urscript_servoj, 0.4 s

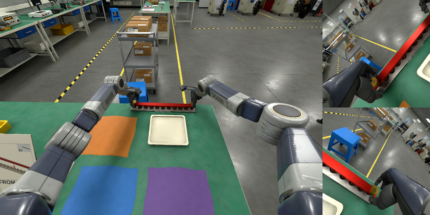R joints 17 82 -97 36 74 -45 29, 747 -189 57, 0 0 -100, 100 -2 0, 20, tips 16 23 125, 15 71 126, 6 44 74, -10 41 66, -22 40 60. L joints 10 70 -48 28 51 -53 -12, 750 157 56, 0 0 -100, -94 34 0, 22, tips 15 -21 124, 15 -72 125, 6 -43 74, -10 -40 66, -22 -39 59. Torso joints 524. Base. Head 0 43. Camera 118 0 611, 73 0 -68, 0 -100 0
servoj([0.3025, 1.4245, -1.6883, 0.6285, 1.2837, -0.7902, 0.5033]) # right
rq_move(202) # right
set_thumb([0.016, 0.023, 0.125]) # right
set_index([0.015, 0.071, 0.126]) # right
set_middle([0.006, 0.044, 0.074]) # right
set_ring([-0.010, 0.041, 0.066]) # right
set_little([-0.022, 0.040, 0.060]) # right
servoj([0.1799, 1.2278, -0.8291, 0.4868, 0.8940, -0.9324, -0.2136]) # left
rq_move(197) # left
set_thumb([0.015, -0.021, 0.124]) # left
set_index([0.015, -0.072, 0.125]) # left
set_middle([0.006, -0.043, 0.074]) # left
set_ring([-0.010, -0.040, 0.066]) # left
set_little([-0.022, -0.039, 0.059]) # left
set_torso([0.524])
set_base([0.000, 0.000, 0.0000])
set_head([0.0004, 0.7495])

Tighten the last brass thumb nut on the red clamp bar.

servoj([0.3022, 1.4245, -1.6882, 0.6273, 1.2841, -0.7907, 0.5026]) # right
rq_move(240) # right
set_thumb([-0.002, 0.033, 0.125]) # right
set_index([0.032, 0.061, 0.125]) # right
set_middle([0.006, 0.045, 0.074]) # right
set_little([-0.021, 0.040, 0.060]) # right
set_little([-0.021, -0.039, 0.058]) # left
set_base([0.000, 0.000, 0.0004])
set_head([0.0023, 0.7497])
